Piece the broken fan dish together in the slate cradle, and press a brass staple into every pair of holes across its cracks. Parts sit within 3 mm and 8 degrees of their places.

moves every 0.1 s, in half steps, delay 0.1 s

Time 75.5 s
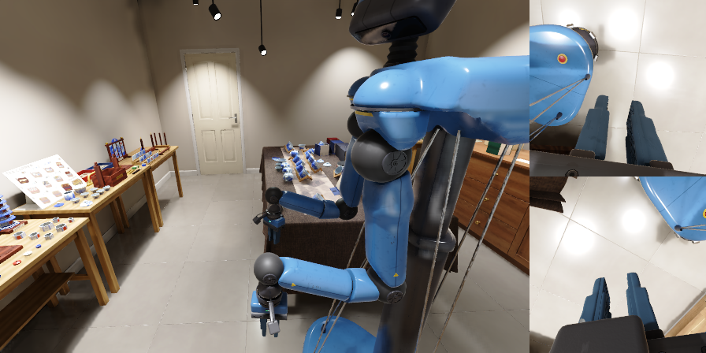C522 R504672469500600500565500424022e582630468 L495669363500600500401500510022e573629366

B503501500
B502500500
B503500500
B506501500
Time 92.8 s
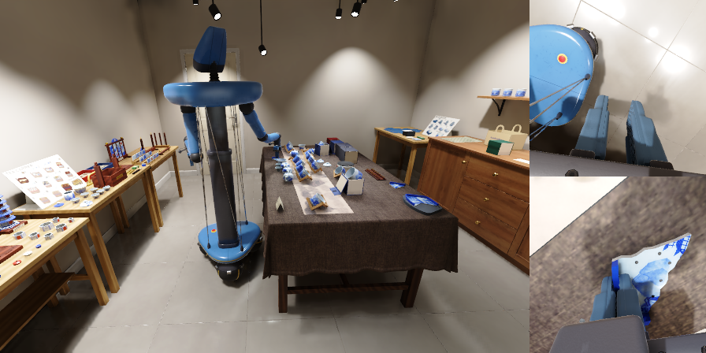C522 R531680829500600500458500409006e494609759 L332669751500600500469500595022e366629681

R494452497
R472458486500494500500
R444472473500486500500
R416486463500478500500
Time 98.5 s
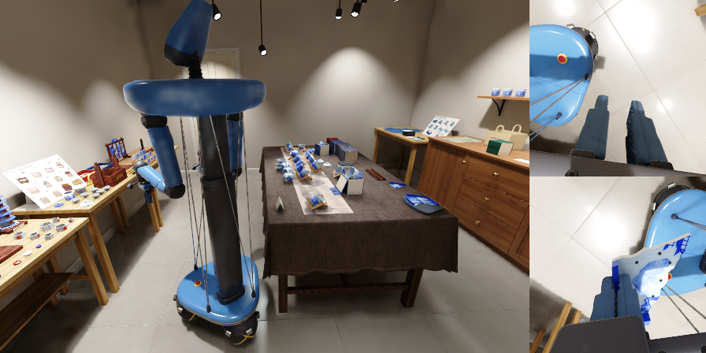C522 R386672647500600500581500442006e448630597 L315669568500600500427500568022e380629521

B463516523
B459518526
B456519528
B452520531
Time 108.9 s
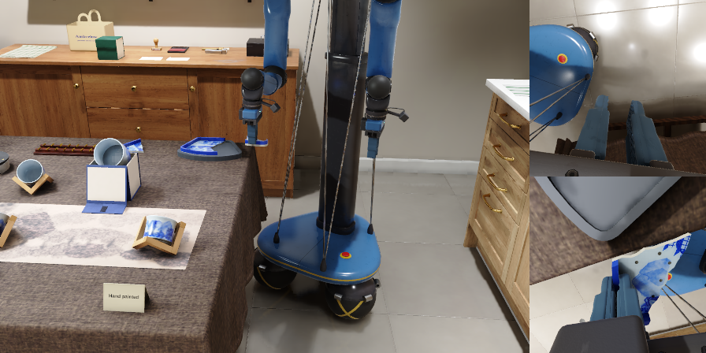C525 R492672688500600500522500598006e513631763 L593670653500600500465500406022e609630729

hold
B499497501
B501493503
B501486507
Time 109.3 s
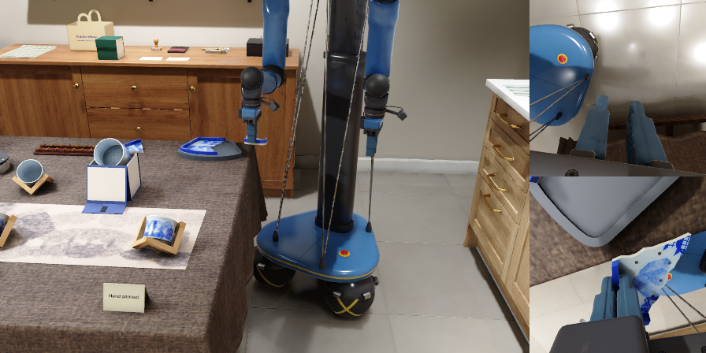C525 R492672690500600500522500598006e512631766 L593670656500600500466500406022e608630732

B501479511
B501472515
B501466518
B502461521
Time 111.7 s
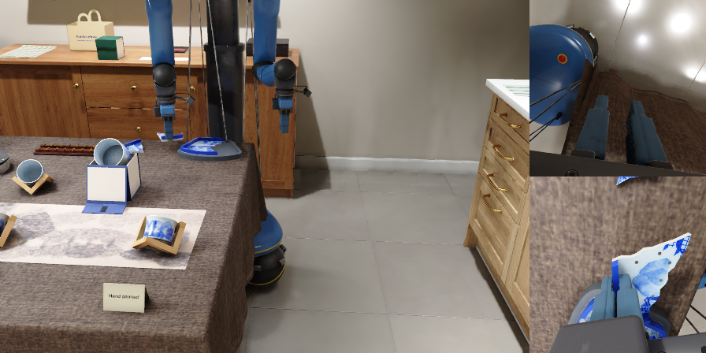C525 R415672698500600500476500597006e400631775 L520670712500600500511500401022e501630788

B501488507
B500495503
hold
hold
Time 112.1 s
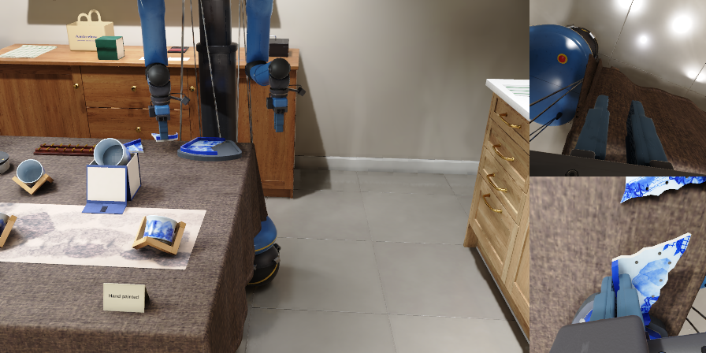C525 R411672698500600500474500597006e394631774 L516670714500600500513500401022e495630789

hold
hold
hold
R523500495
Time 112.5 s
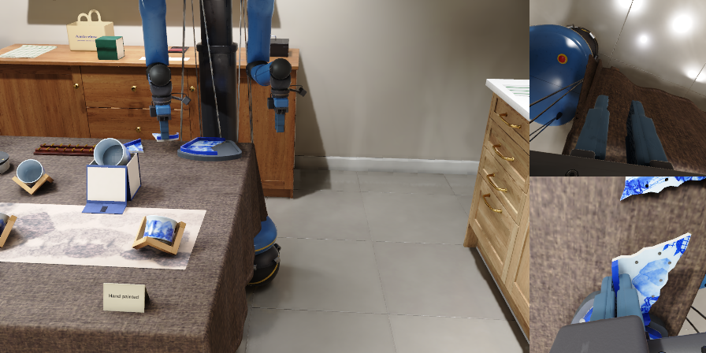C525 R412672698500600500474500597006e394631774 L517670714500600500513500401022e496630789

R554500486
R580498480500498498500
R593498477
R597498476
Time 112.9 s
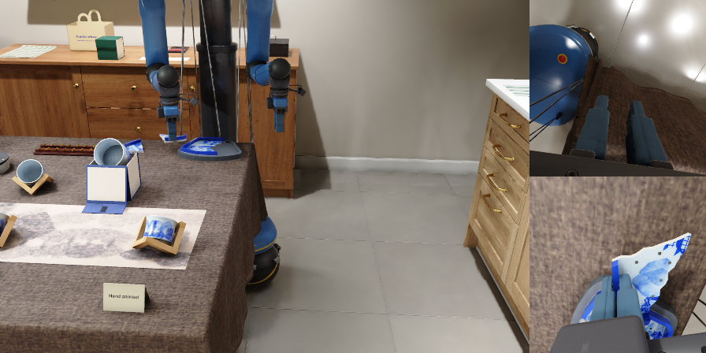C525 R424672695500600500474500596006e398630767 L517670714500600500513500401022e495630789

R597498476497500497500
R597498476
R597498476499500496500
R599498474499498496500
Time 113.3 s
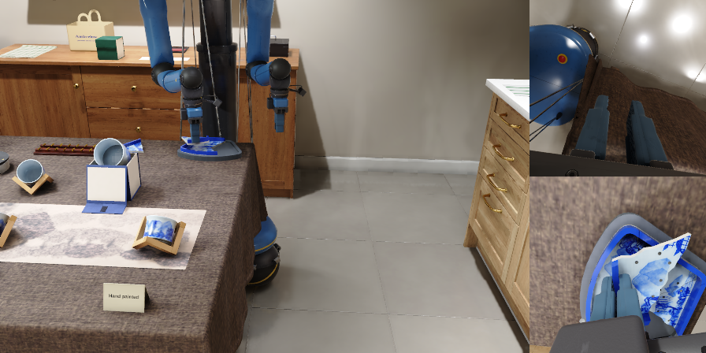C525 R446672689501600499474502596006e407627757 L517670714500600500513500401022e495630789

R595500475
R582506480
R562514484498500498500
R533510493
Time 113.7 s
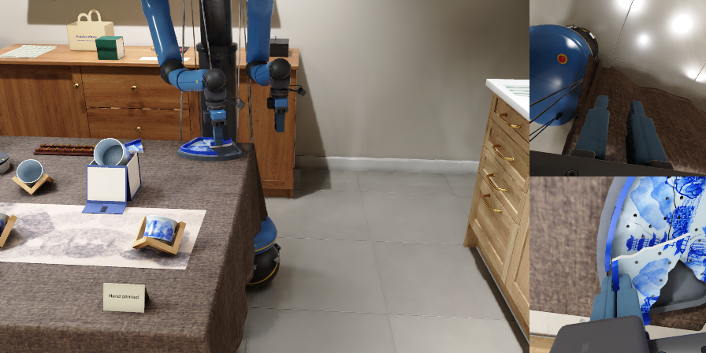C525 R464673685502600498473502596006e415623750 L517670714500600500513500401022e495630789

R508502498500500498500
hold
hold
hold
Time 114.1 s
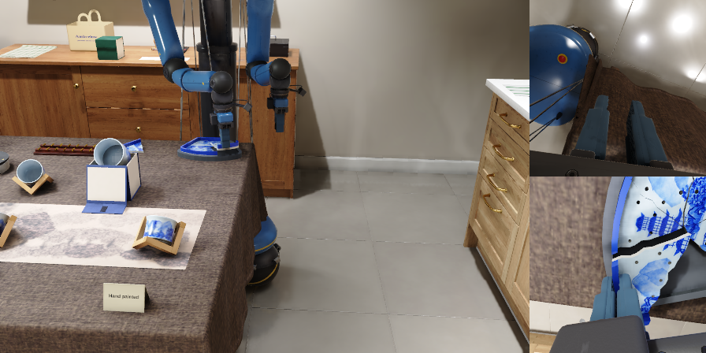C525 R468675684503600498473503596006e418622748 L517670714500600500513500401022e495630789

hold
R500500500
R500504500
R500510500
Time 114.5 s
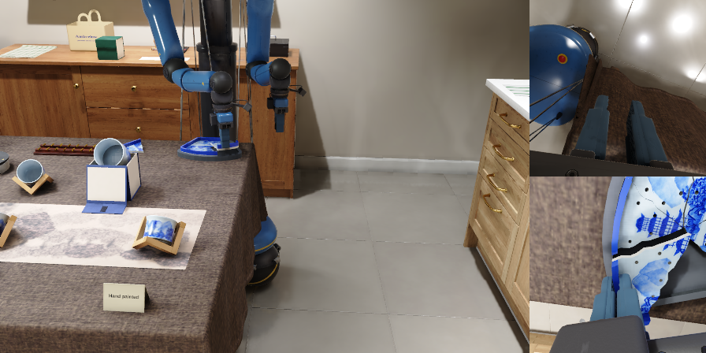C525 R468675683503600498473503596006e418622748 L517670714500600500513500401022e495630789

R500516500
R500516500
R500514502
R498508502
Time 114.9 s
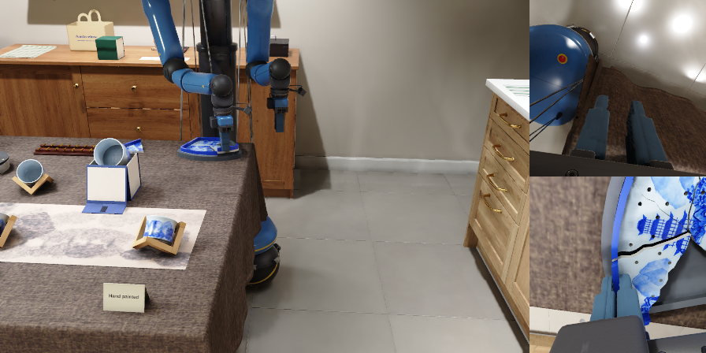C525 R468678683503600498473503596006e418622748 L517670714500600500513500401022e495630789

R498502500
R496498499
hold
R498502500
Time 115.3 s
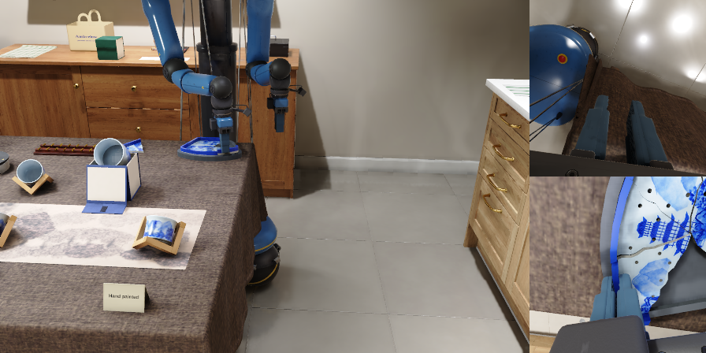C525 R467679684503600498473503596006e417622749 L517670714500600500513500401022e495630789

R500504500502502502500
R500506500503502503500
R502508498503500505500
hold
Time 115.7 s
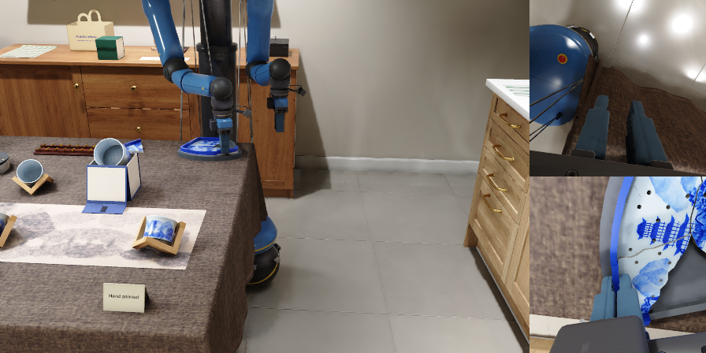C525 R467680683502600499474501596006e419621747 L517670714500600500513500401022e495630789

hold
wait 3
R500500502500500500512
hold
R500500500
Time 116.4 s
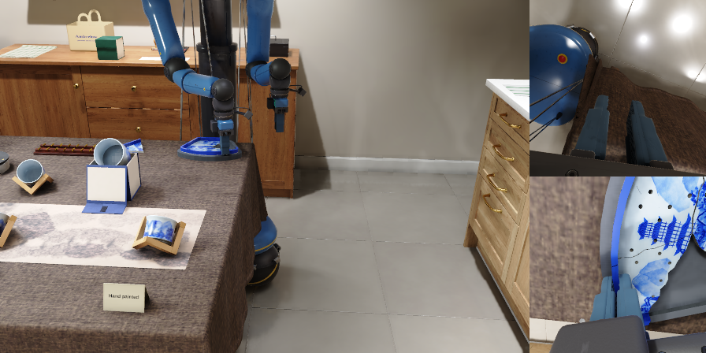C525 R468681683500600500473500596006e419621747 L517670714500600500513500401022e495630789

hold
hold
hold
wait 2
R500486500 L507500478
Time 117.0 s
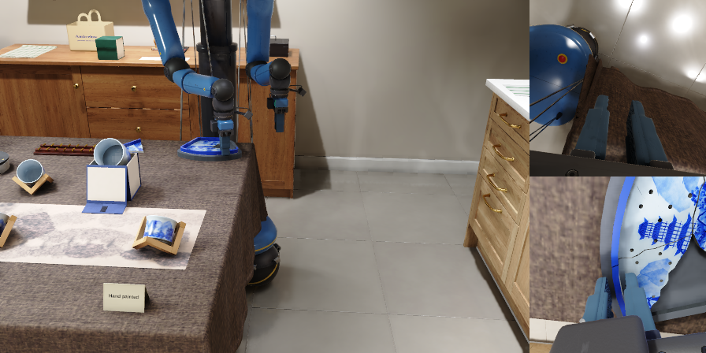C525 R468681683500600500473500596018e419621747 L517670714500600500513500401022e495630789

R500474500 L518500453
R500466500 L536498439
R496464501500496500504 L554498439
R480474504500478500500 L575500467
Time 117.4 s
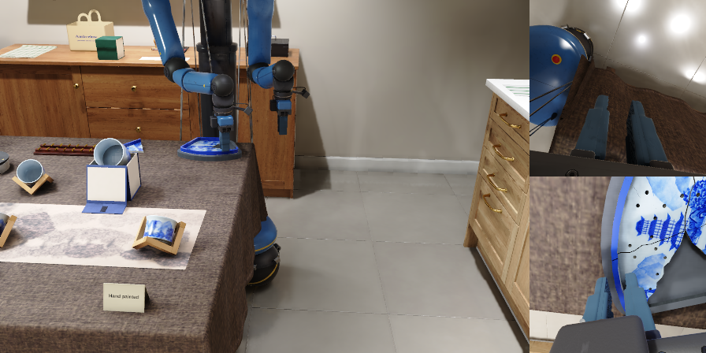C525 R467675683501600500473501596018e419621747 L522670704500600500513500401022e499631775

R461490511500456502500 L582500502
R443498519500434502500 L571498525
R429498524500418500500 L552496531
R423498523500412500500 L527498521
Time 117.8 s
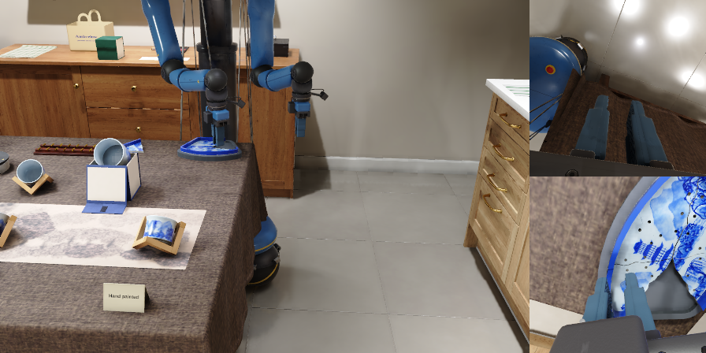C525 R460673685500600500445500583018e414624751 L537670703499600500513500401022e501632771

R425498521500412500500
R425498521500412502500
R425498521500412502500
R425498521500412502500
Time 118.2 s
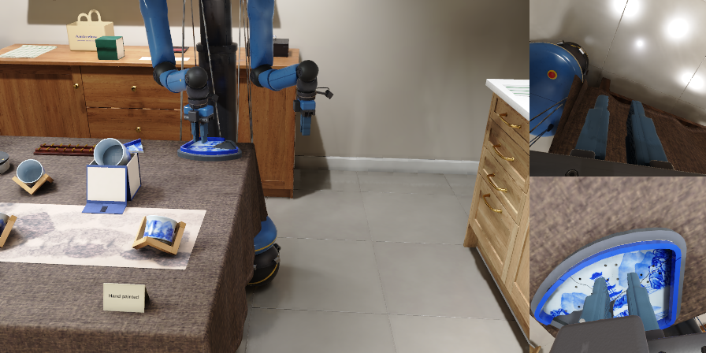C525 R441672691500600500403501523022e403629762 L541670705500600500513500401022e501632772

R425498521500412500500
R427498520500412500500
R427498522500412502500
R425500523500410502500
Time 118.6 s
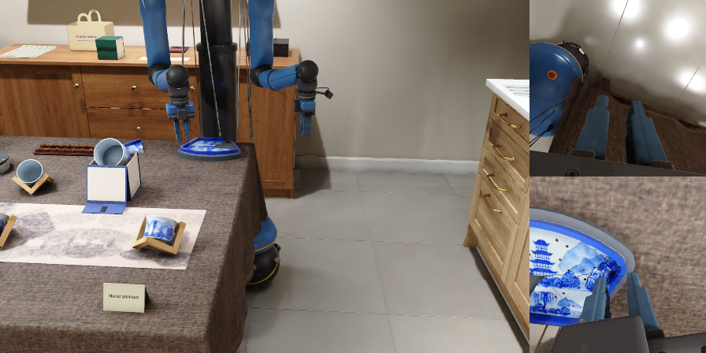C525 R427672695501600500406501465022e398631768 L541670706500600500513500401022e501632772

R425500521500412502500
R425498521500412502500
R425496521500410500500
R425498521500410500500
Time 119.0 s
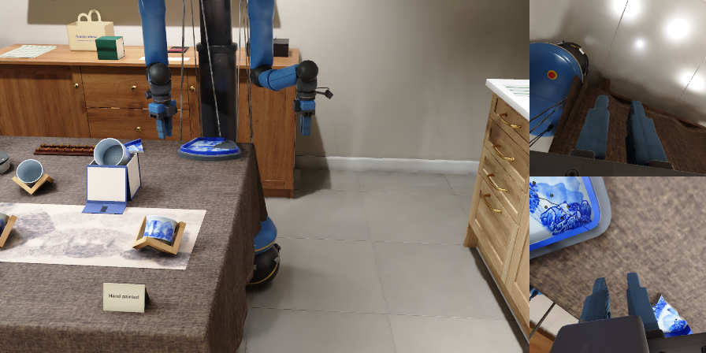C525 R408671701501600500456501410022e393632778 L541670706500600500513500401022e501632772

R425498521498412502500
R425498521498412502500
R427498522500412500500
R427498520500412500500
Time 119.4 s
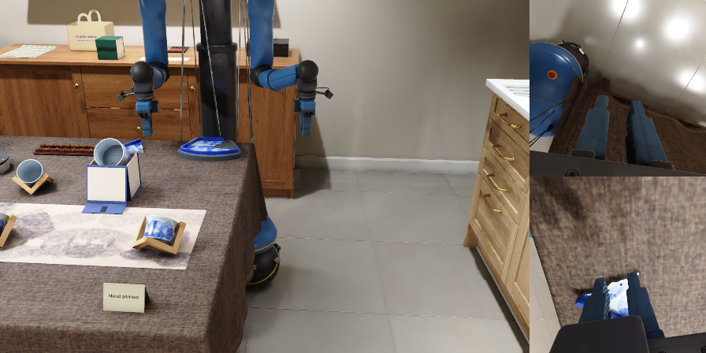C525 R391671705501600500521500402022e393632783 L541670706500600500513500401022e501632772

R427498520500414502500
R436498518498426502500
R452498513498442502500
R475498508500468502500
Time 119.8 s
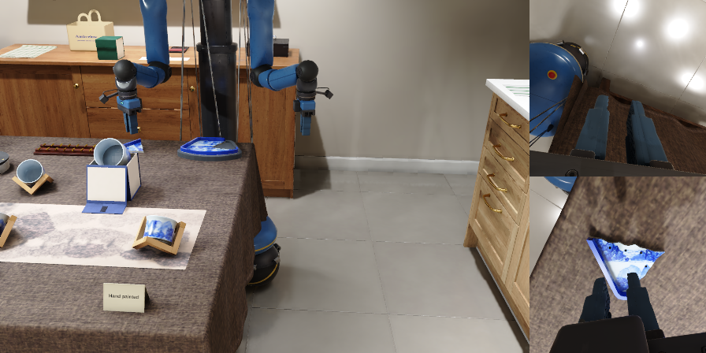C525 R376670710501600499572499431022e394631785 L541670706500600500513500401022e501632772

hold
R500500500500498500500
hold
hold
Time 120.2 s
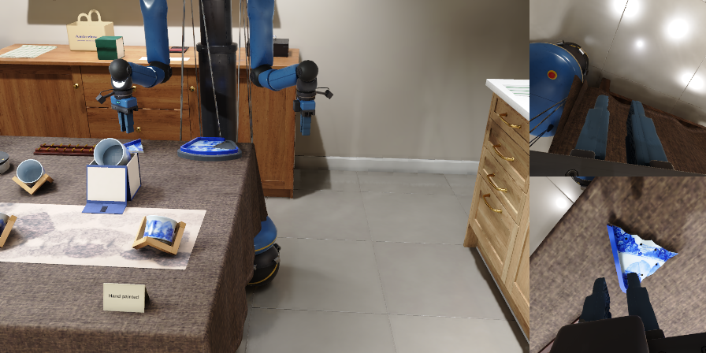C525 R374670710500600500579500438022e394631785 L541670706500600500513500401022e501632772

hold
hold
hold
L502500500
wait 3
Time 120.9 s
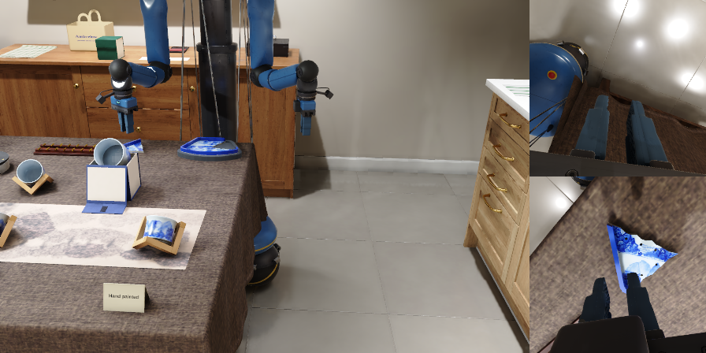C525 R374670710500600500578500438022e394631785 L541670705500600500513500401022e501632771

R500526500
R500552500
R500554500
R500542500
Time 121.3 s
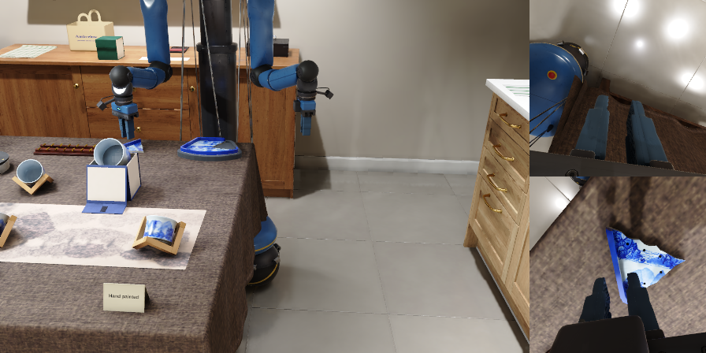C525 R374678710500600500578500438022e394631786 L541670705500600500513500401022e501632771

R500530500
R500520500
R500510500
hold
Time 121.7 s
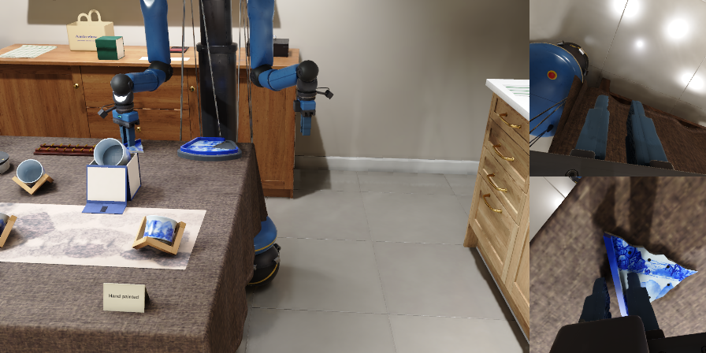C525 R374684710500600500578500438022e395631787 L541670705500600500513500401022e501632771

R500500500
R500500500500500500478
hold
hold
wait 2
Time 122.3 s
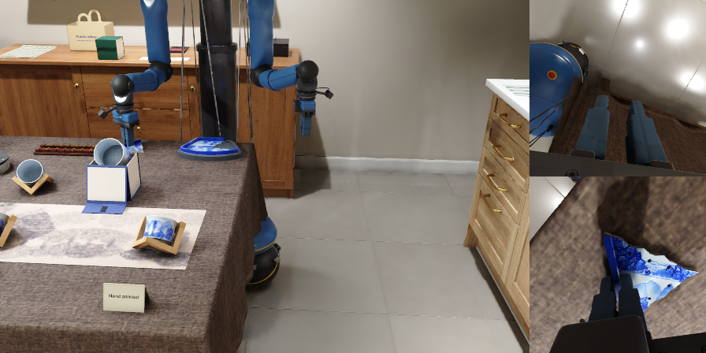C525 R374684710500600500578500438006e395631787 L541670705500600500513500401022e501632771

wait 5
R502498500
hold
hold
hold
R500486500
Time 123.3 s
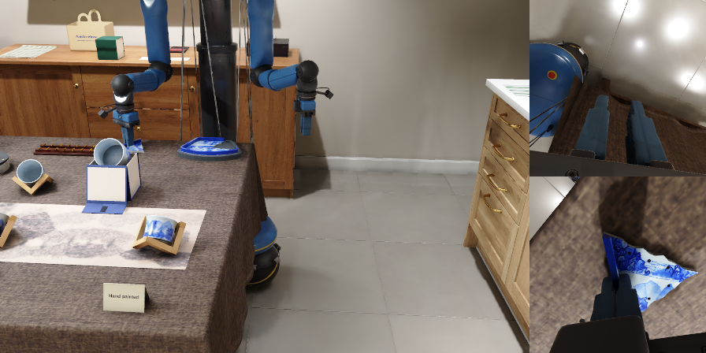C525 R375684710500600500578500438005e395631787 L541670705500600500513500401022e501632771

R500472500
R500460500
R504454499500504500500
R531460499500520500500
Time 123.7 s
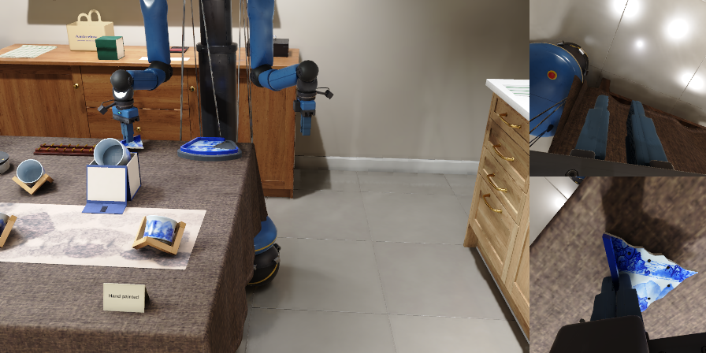C525 R375677710500600500578500438005e394631787 L541670705500600500513500401022e501632771

R563472498502538500500
R594486498502556500500
R612496496500568498500
R618500496500572498500
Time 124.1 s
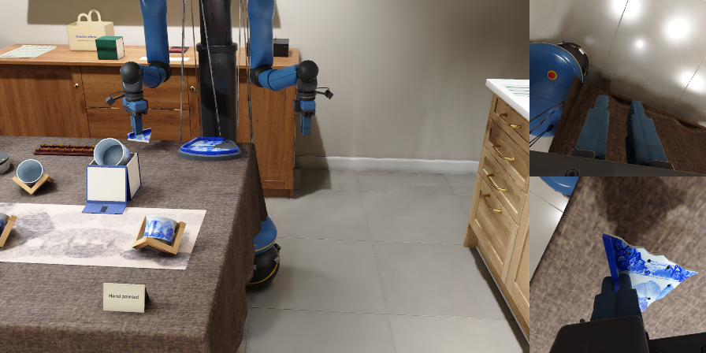C525 R387672710500600500559500419005e393631787 L541670705500600500513500401022e501632771

R618500496502574498500
R620500496501576496500
R624500497501576496500
R626498497502578498500
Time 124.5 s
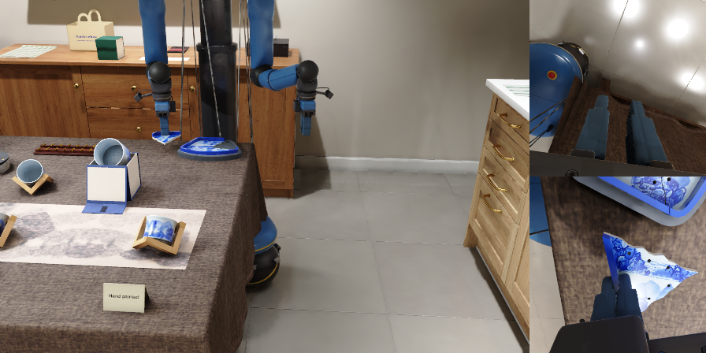C525 R413672709500600500507500400005e392632784 L541670705500600500513500401022e501632771

R624500497502578498500
R626500495502578498500
R626500495502578498500
R624498495503578497500
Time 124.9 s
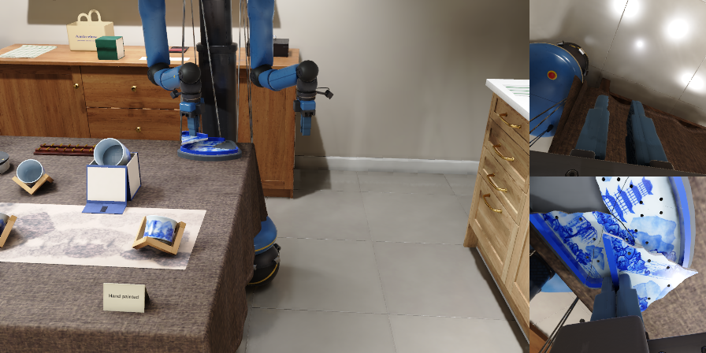C525 R444672707501600501444501417005e401631770 L541670705500600500513500401022e501632771

R622500495503576497500
R610506496502566498500
R587514497502554498500
R551512499500532498500
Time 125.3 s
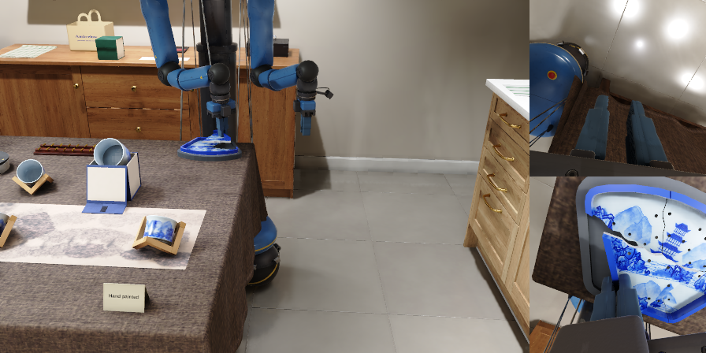C525 R469674707503600501410503457005e413627761 L541670705500600500513500401022e501632771

R518504500500512498500
hold
hold
hold
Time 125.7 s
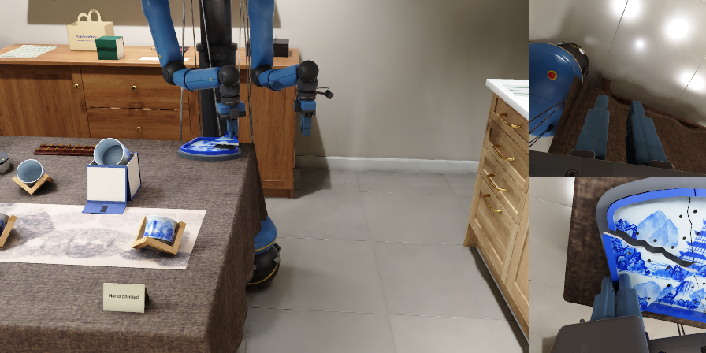C525 R473675707504600501406504466005e414627761 L541670705500600500513500401022e501632771

hold
R500502500
R500506500
R500512500
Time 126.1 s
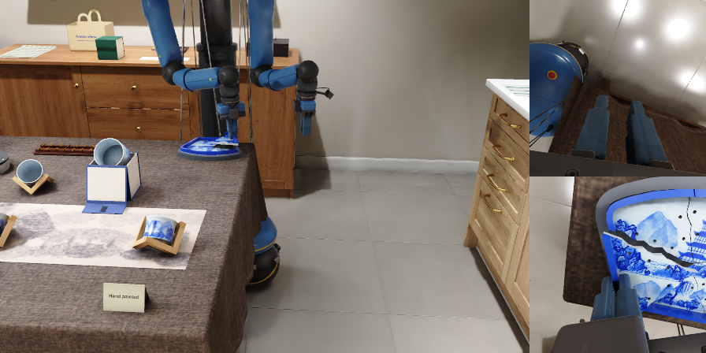C525 R473675707504600501406504466005e414627761 L541670705500600500513500401022e501632771

R498516500
R498516502
R500512500
R500508500
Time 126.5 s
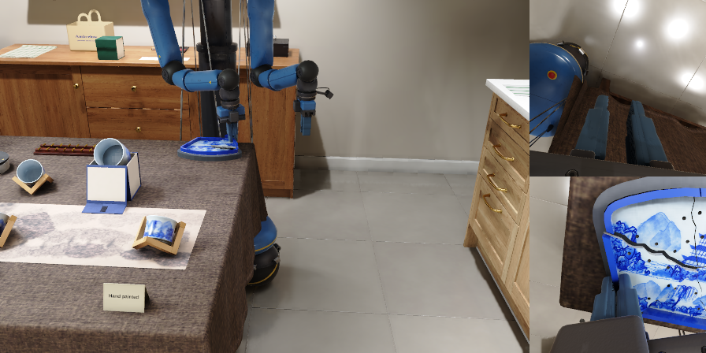C525 R473679707504600501406504466005e414627761 L541670705500600500513500401022e501632771

R498502498
R496500499
R496498499
R496500499500500502500
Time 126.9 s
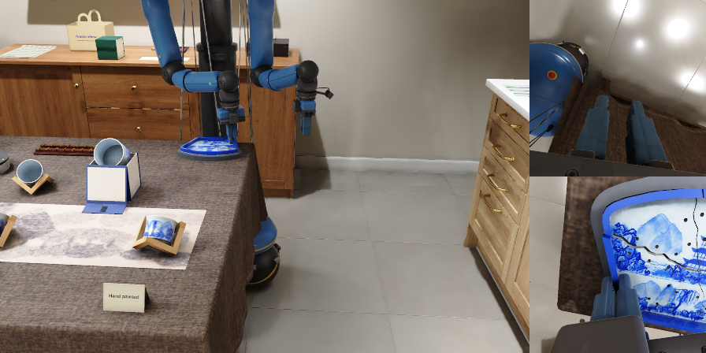C525 R473679706504600501406504466005e413627761 L541670705500600500513500401022e501632771

R498504500499500504500
R500506500497500505500
R502508500497500505500
R502506500499500504500
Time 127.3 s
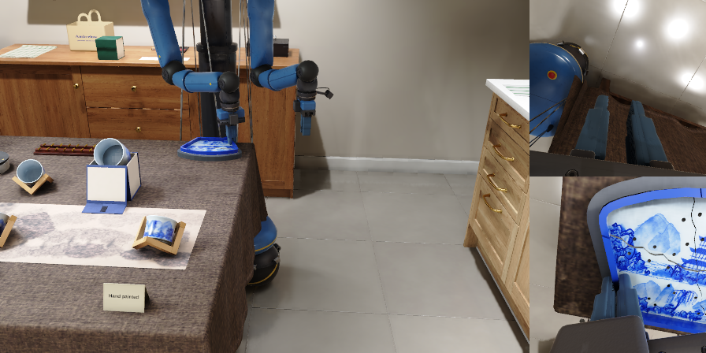C525 R472681706501600500406501466005e414627761 L541670705500600500513500401022e501632771

R500500502
hold
R500500500
hold
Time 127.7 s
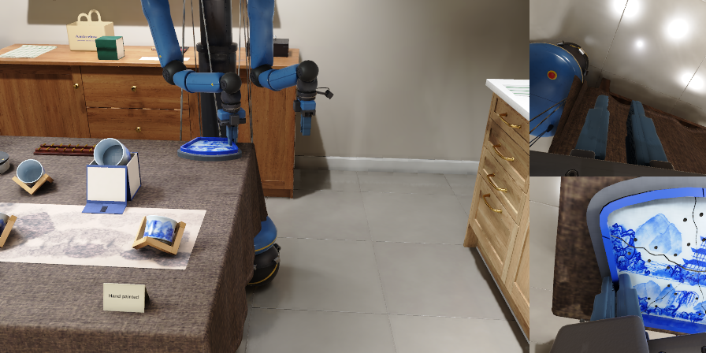C525 R473681706500600500406500466005e414627761 L541670705500600500513500401022e501632771

hold
hold
hold
R500500500500500500513
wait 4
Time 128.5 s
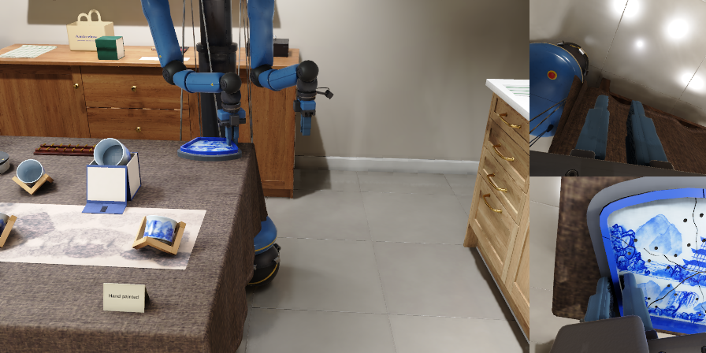C525 R473681706500600500406500466018e414627761 L541670705500600500513500401022e501632771

hold
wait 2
R500486500
R500474500
R500464500
